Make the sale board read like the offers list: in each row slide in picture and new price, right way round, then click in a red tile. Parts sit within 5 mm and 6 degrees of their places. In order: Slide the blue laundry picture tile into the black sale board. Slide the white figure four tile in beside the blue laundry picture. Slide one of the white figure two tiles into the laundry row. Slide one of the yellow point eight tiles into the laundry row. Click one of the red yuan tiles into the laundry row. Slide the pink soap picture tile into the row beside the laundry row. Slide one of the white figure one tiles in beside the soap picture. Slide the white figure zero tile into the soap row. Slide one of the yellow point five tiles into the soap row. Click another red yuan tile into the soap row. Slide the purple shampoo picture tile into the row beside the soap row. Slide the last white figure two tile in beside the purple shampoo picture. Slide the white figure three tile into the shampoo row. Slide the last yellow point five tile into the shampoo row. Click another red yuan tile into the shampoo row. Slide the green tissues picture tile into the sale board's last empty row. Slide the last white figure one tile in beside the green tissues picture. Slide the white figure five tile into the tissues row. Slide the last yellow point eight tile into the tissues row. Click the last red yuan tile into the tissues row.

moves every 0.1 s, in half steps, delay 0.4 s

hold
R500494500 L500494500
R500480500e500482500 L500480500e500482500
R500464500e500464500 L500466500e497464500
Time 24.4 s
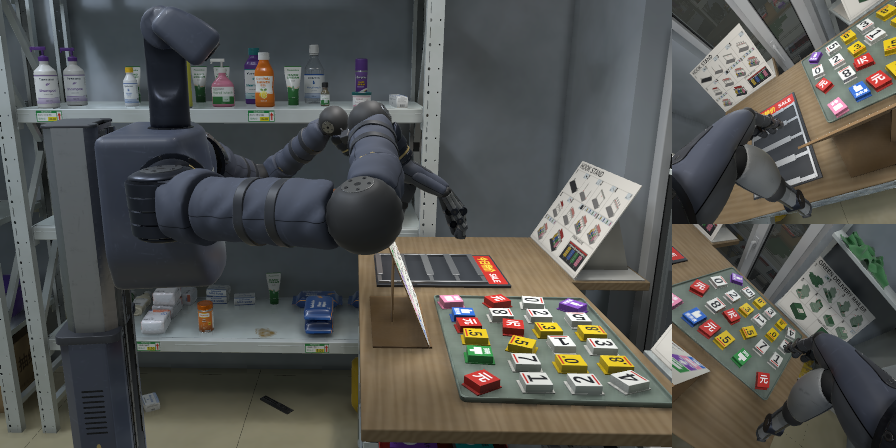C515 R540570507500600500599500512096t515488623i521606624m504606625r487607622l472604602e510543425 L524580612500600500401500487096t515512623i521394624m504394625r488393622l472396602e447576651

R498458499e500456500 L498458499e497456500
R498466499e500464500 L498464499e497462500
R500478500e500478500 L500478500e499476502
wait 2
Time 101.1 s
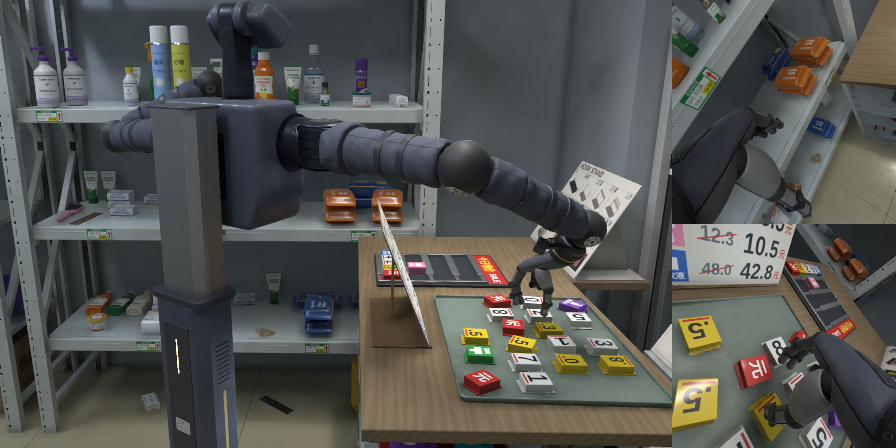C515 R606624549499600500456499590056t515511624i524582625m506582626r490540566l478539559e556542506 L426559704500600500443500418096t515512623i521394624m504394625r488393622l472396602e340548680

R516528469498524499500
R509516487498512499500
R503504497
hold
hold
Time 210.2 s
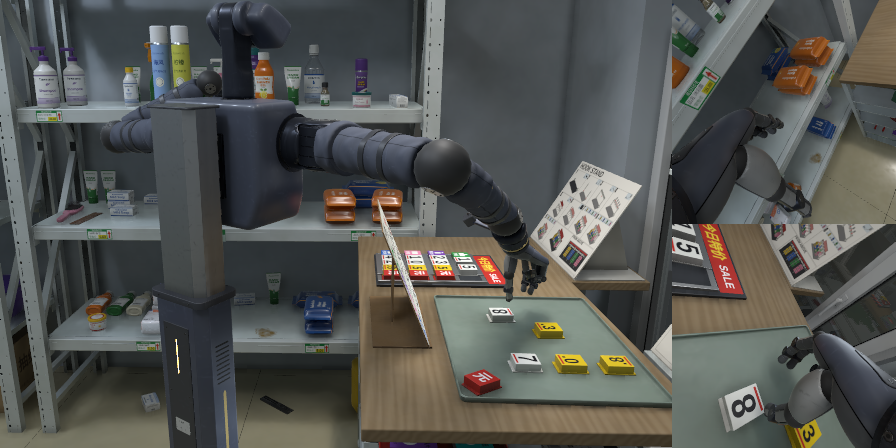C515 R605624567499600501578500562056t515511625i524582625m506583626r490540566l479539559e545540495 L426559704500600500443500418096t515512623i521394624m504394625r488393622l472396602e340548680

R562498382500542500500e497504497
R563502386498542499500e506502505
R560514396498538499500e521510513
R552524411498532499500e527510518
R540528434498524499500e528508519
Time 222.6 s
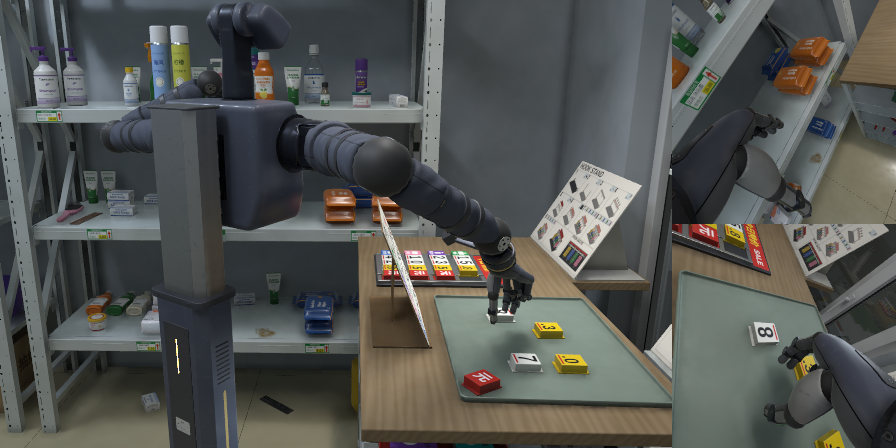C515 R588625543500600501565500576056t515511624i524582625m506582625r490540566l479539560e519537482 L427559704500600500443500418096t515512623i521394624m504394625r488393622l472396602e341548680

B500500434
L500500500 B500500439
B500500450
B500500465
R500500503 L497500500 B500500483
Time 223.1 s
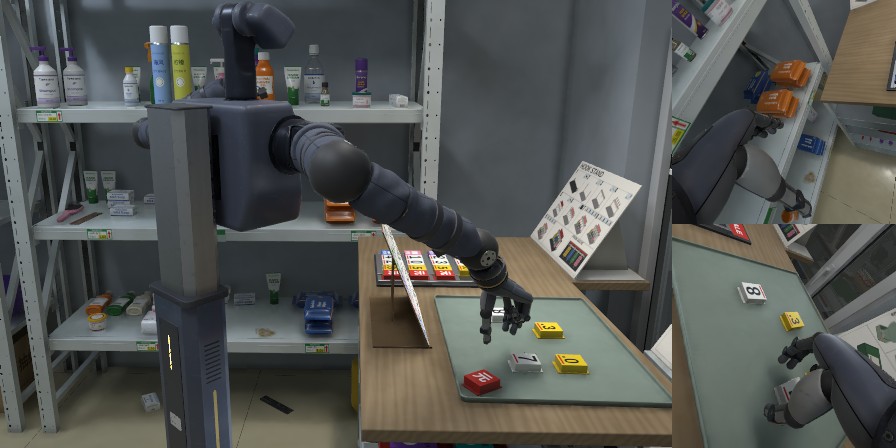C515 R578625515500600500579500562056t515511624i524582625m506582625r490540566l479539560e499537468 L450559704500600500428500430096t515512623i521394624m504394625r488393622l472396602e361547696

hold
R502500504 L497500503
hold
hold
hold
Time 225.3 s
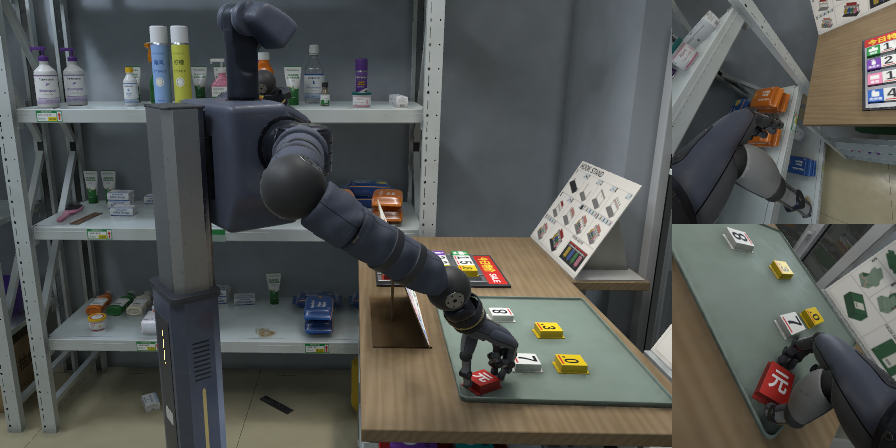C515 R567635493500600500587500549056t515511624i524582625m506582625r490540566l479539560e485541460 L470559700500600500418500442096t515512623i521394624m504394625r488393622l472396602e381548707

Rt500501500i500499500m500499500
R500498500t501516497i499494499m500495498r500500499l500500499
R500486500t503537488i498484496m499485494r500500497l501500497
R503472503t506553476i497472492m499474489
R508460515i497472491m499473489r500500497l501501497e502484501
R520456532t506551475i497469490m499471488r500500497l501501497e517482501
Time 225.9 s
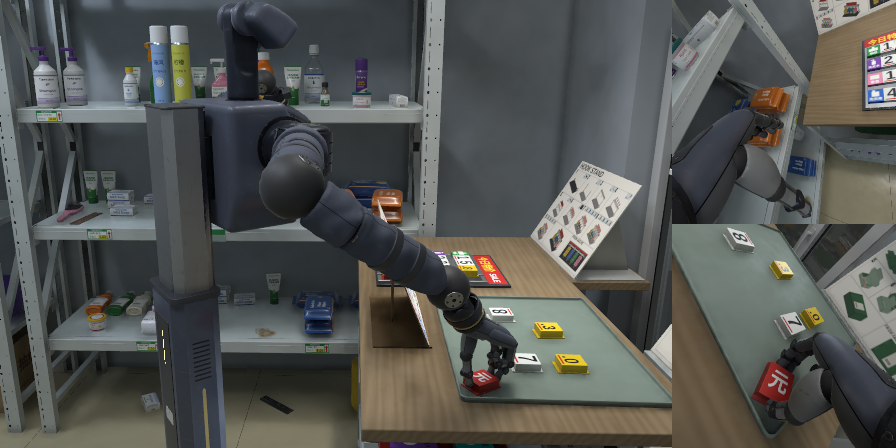C515 R567635493500600500587500549045t515515625i524576626m506576626r490540566l479539560e485541460 L470559700500600500418500442096t515512623i521394624m504394625r488393622l472396602e381548707

R540466558499502502500t506551475r500500497e547484501
R556482582m499471489r500500497l500500498e570502502
R568492600500504500500t505548478i497471492m500473490r500500497l500500498e587526506
R573494609500506500500t505545481i498474493m500476491l500500498e594540517
R567496615500508500500t504540485i498478495m500479494r500501497l500501498
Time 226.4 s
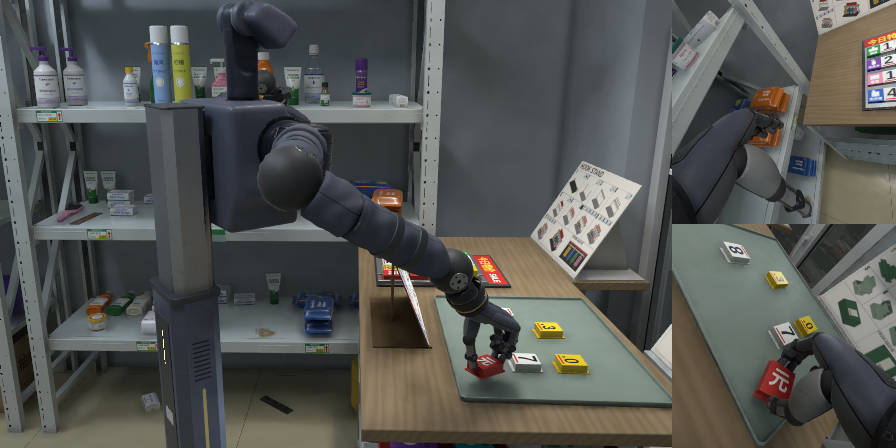C515 R569627496500600500587500549041t515520624i523576625m506576625r490540562l479540556e485537460 L470559700500600500418500442096t515512623i521394624m504394625r488393622l472396602e381548707

R563496617501510498500t503536488i498481496m499482495
R555498618501512498500t503533490i498482496m499483495l500501499
R549498618498512499500t502529491i498483496m499483495r499501499l500501499
R542500620498514499500t502528492m499484495
R534500621501514498500t502530491r499502499
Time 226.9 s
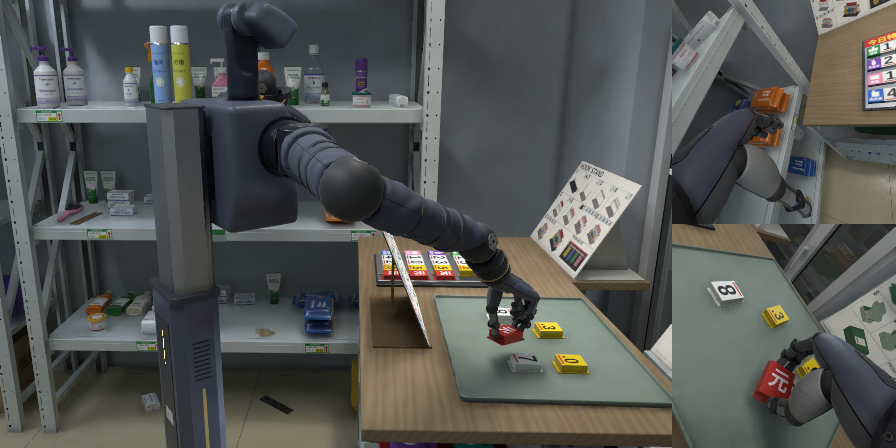C515 R586624523499600500589501545041t515519624i524575625m507576625r491540558l479540553e509543464 L470559700500600500418500442096t515512623i521394624m504394625r488393622l472396602e381548707

R523500624503514500500t504539487i498479495m499480493
R514498625500516500500t505545482i498476494m499477492
R506498626500518500500t505548479i498474492m499475490
R499498628500518500500
R490500628500518500500t505547480m499476491
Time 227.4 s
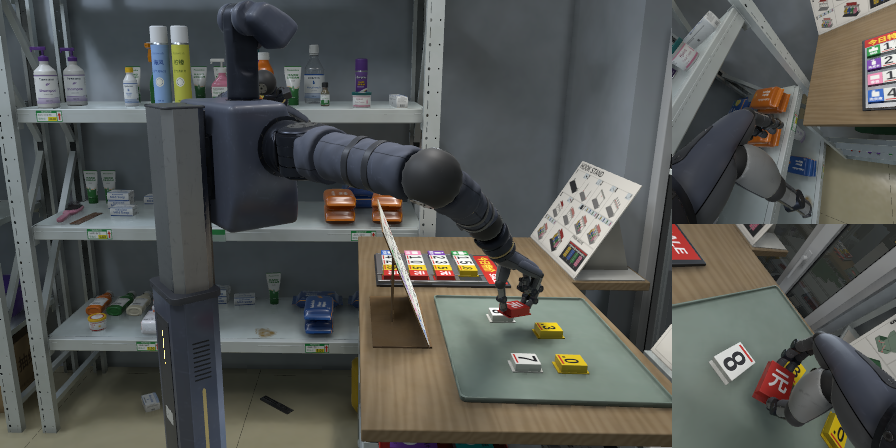C515 R598624555500600499594500535042t515518624i523575625m506575625r490542556l478541551e541541482 L470559700500600500418500442096t515512623i521394624m504394625r488393622l472396602e381548707

R483500630500520500500t505546481i497476493m499477491
R479500632501520498500t505544483i497477494m499478492e539510636
R475500631501520498500t504540485i498479494m500480493e527510638
R474506620500518500500t504538487i498480495m500481494e513516632
R474514601500516500500t503537487m500482494e502520618
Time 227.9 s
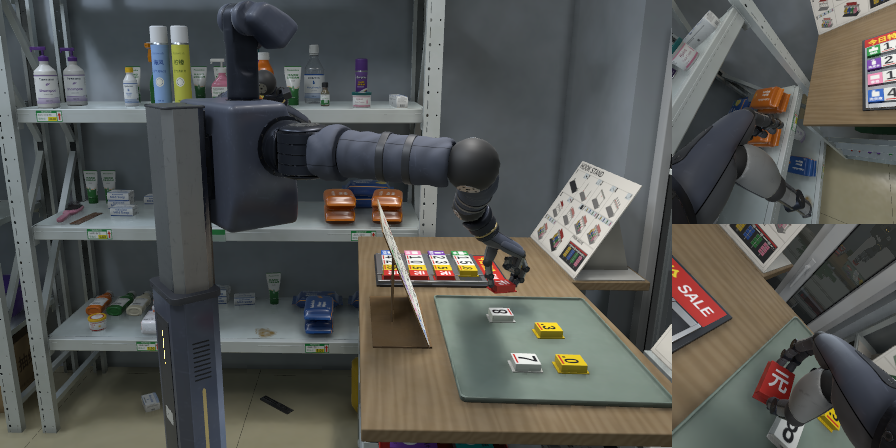C515 R599624590500600499598500520041t515519624i524575625m506575625r490543556l478542551e561541512 L470559700500600500418500442096t515512623i521394624m504394625r488393622l472396602e381548707

R480514575500512500500t503536488i498481495
R487512546500508500500t503535489i499481496
R495508522t503536488
hold
R500500500
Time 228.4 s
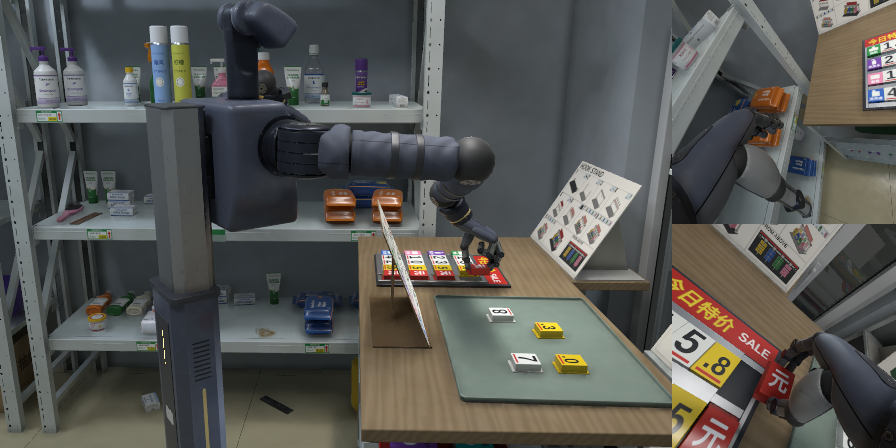C515 R592625622500600500600500502041t515519624i523575625m506575625r490543556l478542551e567545547 L470559700500600500418500442096t515512623i521394624m504394625r488393622l472396602e381548707

Rt503537487i498480495
hold
R498500499502502501500
R497502497502504504500t504538487m499481494
R497516497499504507500
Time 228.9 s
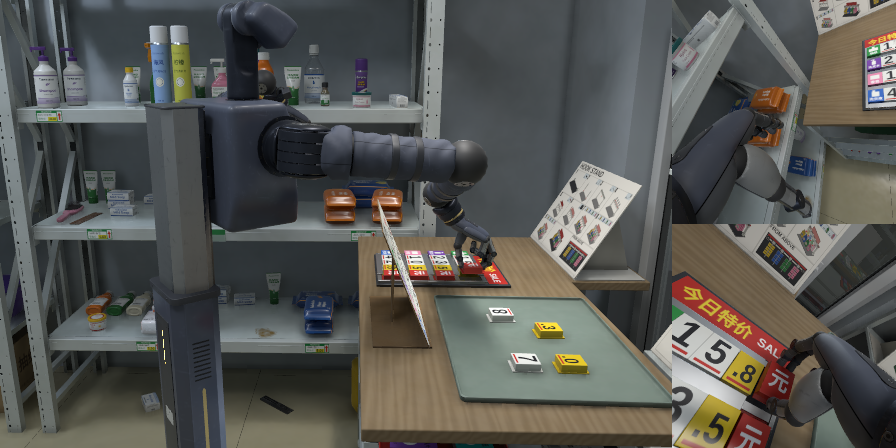C515 R590627629500600500600500498041t515519624i524575625m506575625r490543556l478542551e566548555 L470559700500600500418500442096t515512623i521394624m504394625r488393622l472396602e381548707

R501528498501502508500
R504524501500500506500
R506514500
R500510500500500494500
R496508499499500489500
R497504500501500490500
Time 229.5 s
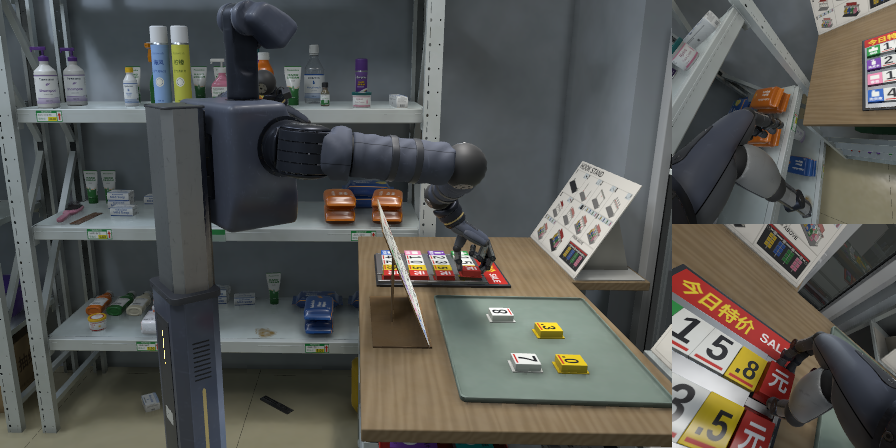C515 R590630629495600500600505496041t515519624i524575625m506575625r490543556l478542551e566550555 L470559700500600500418500442096t515512623i521394624m504394625r488393622l472396602e381548707

hold
hold
R500510500
R500520500
R500528500e498506509
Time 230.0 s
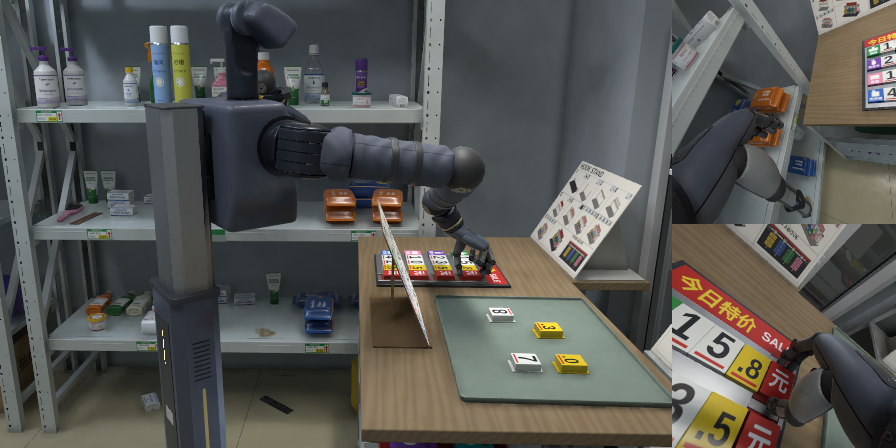C515 R590633629500600500600500496041t515519624i524575625m506575625r490543556l478542551e565551556 L470559700500600500418500442096t515512623i521394624m504394625r488393622l472396602e381548707

R500536500e497512510
R500538500t505541485i497480495m500480493
R500538500t506545482i497478494m500479492
R501532498t507550478i497475493m500476491
R500524497t508553475i498473492m499474490
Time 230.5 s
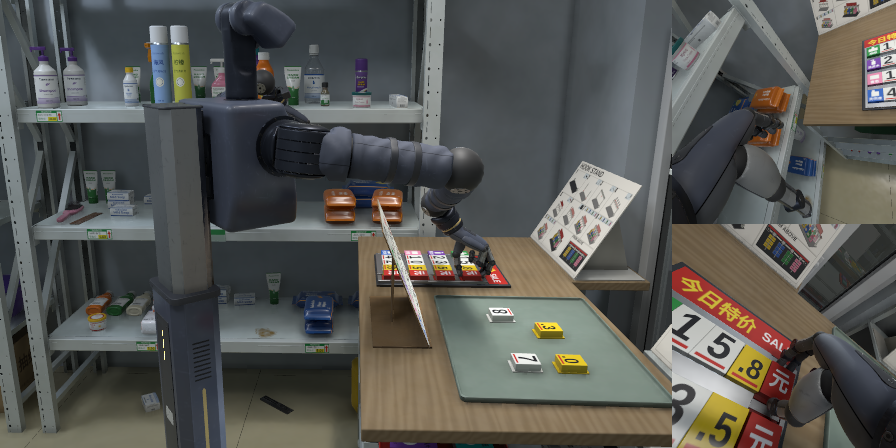C515 R590633629501600501600499496041t514518624i524574625m506575625r490543556l478542551e565551556 L469559700501600500418500442096t515512623i521394624m504394625r488393622l472396602e381548707

R500514497t508554474
R498506499
R500504500t507551477i497474493m500475491
Rt506548480i498476493m500477491
Rt506544483i498478494m500479492
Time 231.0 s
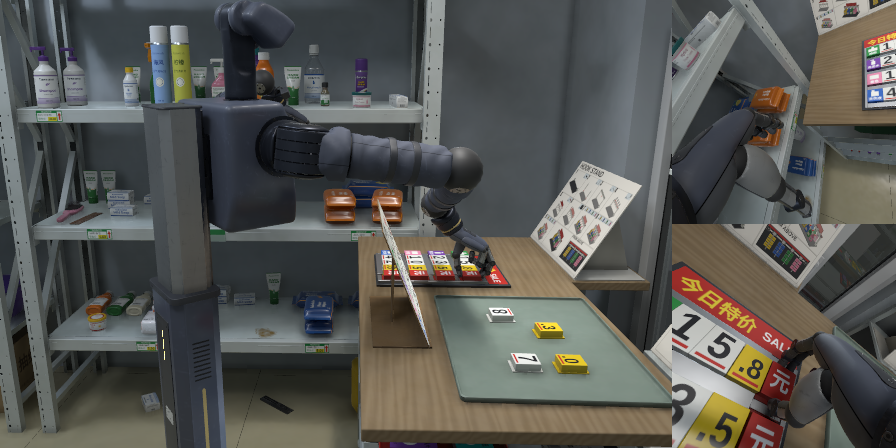C515 R590634629501600501600499496041t514518624i523574625m506574624r490543556l478542551e565552556 L469559700501600500418500442096t515512623i521394624m504394625r488393622l472396602e381548707

Rt505540486i499481495m499481494
R500504500t504535489i498483496m499484495
R500500500t504534490i498484496
R500496500t503533491i498484497m499485496
Rt504536489i498483496m500483495
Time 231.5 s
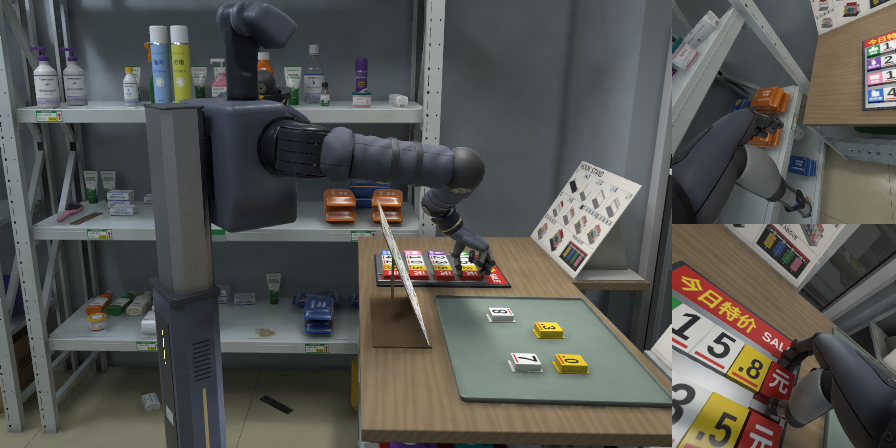C515 R590633629501600501600499496041t514518624i524574625m506575625r490543556l478542551e565551556 L470559700500600500418500442096t515512623i521394624m504394625r488393622l472396602e381548707

R500496500t504541486i498480495m500481493
Rm500480493
Rt505543484i498478494m499479492
Rt503534490i499483496m499484495
R500494500t501512498i500494499m500494499
R500488500t500499500i500501500m500501500
R498470496t500498500i499502500m500502500
R499448486t500497500i499503500m500503500e507466480
R497438458t500493500i500507500m500507500r500499502l500499501e509456452
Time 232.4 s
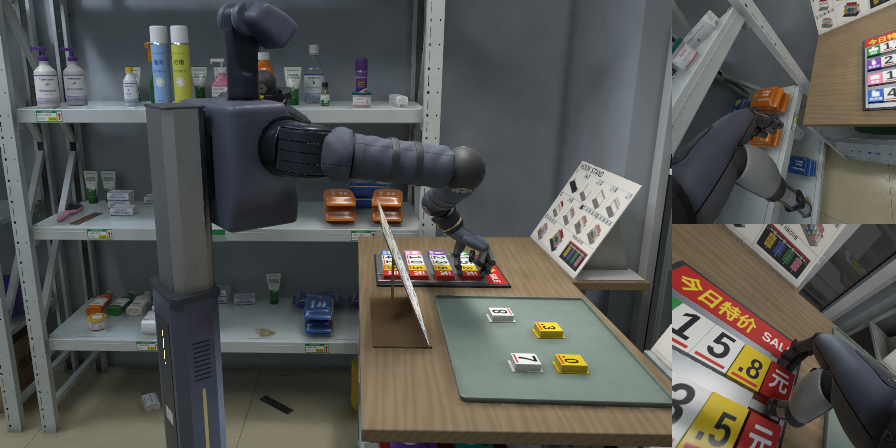C515 R590633629500600500600500496042t514518624i524574625m506575625r490543556l478542551e565551556 L470559700500600500418500442096t515512623i521394624m504394625r488393622l472396602e381548707

R497432432499500502500t500487500i500515500m500514500r500499504
R499428421t500487500i500514500m500514500l501498505
R498428419i500509500m500509500r500499506l501499504
R499428428t501497500
R498428438r500499505l500500502e487462429
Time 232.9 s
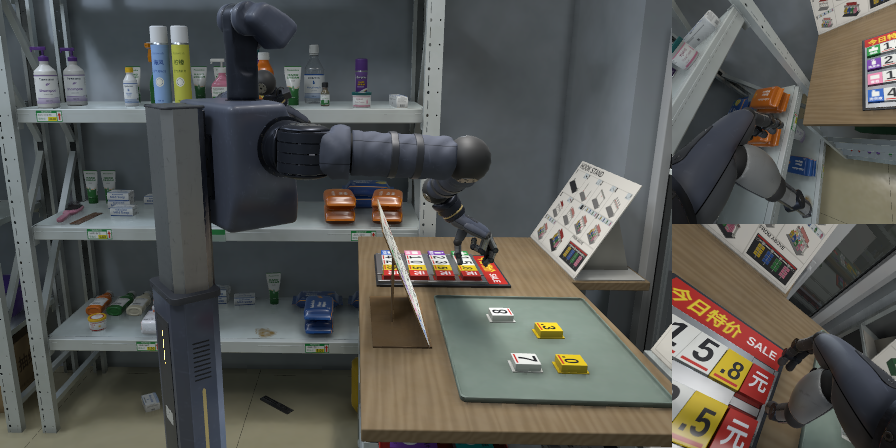C515 R590622623501600501600499496053t514512624i523580625m507580625r490542557l478541552e567545550 L470559700500600500418500442096t515512623i521394624m504394625r488393622l472396602e381548707

R498432456l500500502e487464447
R501440472e490474465
R500464487r500500501l500500502e494486482
hold
hold
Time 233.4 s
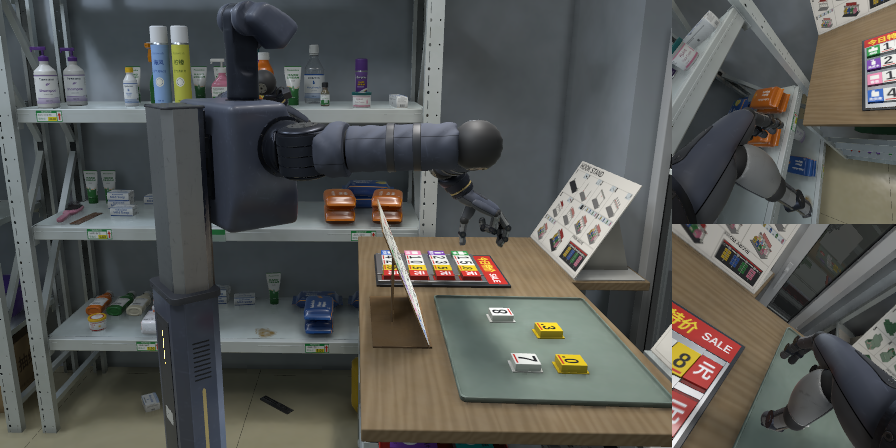C515 R590602604501600501600499496075t515502624i523592625m507592625r490540564l478540556e566535527 L470559700500600500418500442096t515512623i521394624m504394625r488393622l472396602e381548707

Rl501500501
R500500500
hold
hold
hold
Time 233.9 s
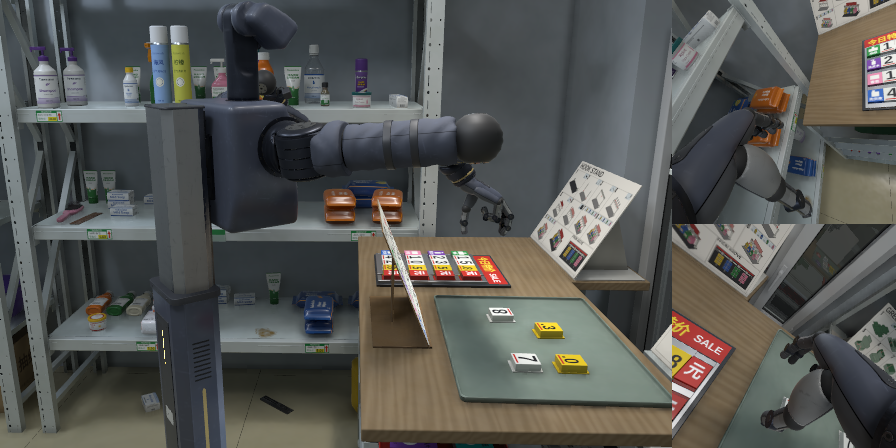C515 R590596601500600500600500496075t515502624i523592625m507592625r490540566l478539559e564531522 L470559700500600500418500442096t515512623i521394624m504394625r488393622l472396602e381548707

hold
hold
hold
hold
hold
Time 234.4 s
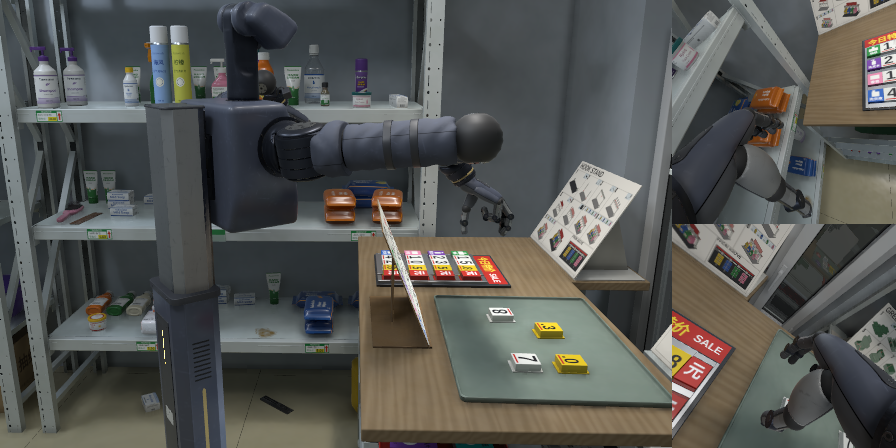C515 R590596601500600500600500496075t515502624i523592625m507592625r490540566l479539559e564531523 L470559700500600500418500442096t515512623i521394624m504394625r488393622l472396602e381548707

hold
hold
hold
hold
hold
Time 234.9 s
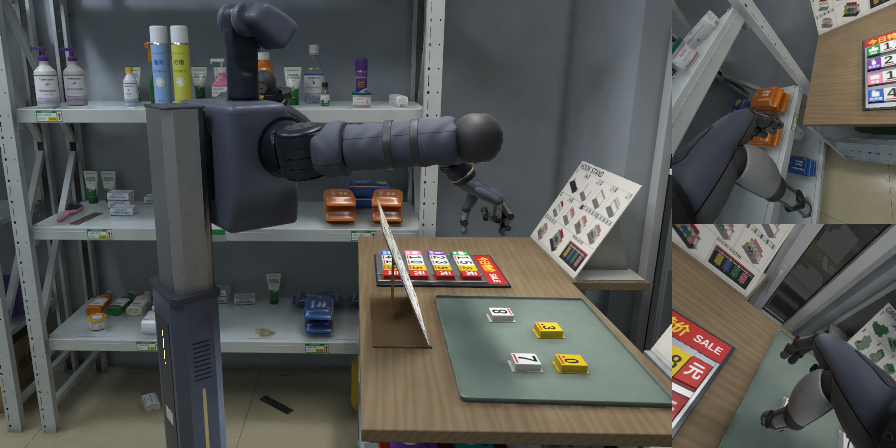C515 R590596601500600500600500496075t515502624i523592625m507592625r490540566l479539559e564531523 L470559700500600500418500442096t515512623i521394624m504394625r488393622l472396602e381548707

done
